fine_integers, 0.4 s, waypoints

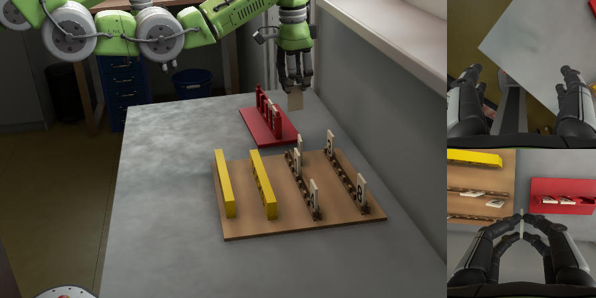R 526 -514 969, 1 -1 -100, 62 79 0, 0, tips 19 -6 146, 18 10 146, -18 7 146, -18 -9 146. L 484 -78 973, 0 0 -100, 0 -100 0, 126, tips 18 74 147, 18 -74 147, -18 -74 147, -18 74 147. Base. Camera -406 -1087 1389, 67 58 -47, 62 -78 -8
52553,-51420,96873,10246,29584,-119,5,1868,-646,14617,1842,959,14616,-1842,708,14624,-1842,-905,14605,48357,-7753,97294,-31389,-10,41,12610,1842,7401,14657,1842,-7409,14653,-1842,-7409,14653,-1842,7409,14653,0,0,0

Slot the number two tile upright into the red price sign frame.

57724,-43466,96873,-728,31390,-77,0,1874,344,14128,1842,-510,13923,-1842,-721,13881,-1842,474,13949,48347,-7746,97263,-31404,-10,21,12610,1842,7401,14657,1842,-7408,14653,-1842,-7409,14653,-1842,7408,14653,1,-72,9
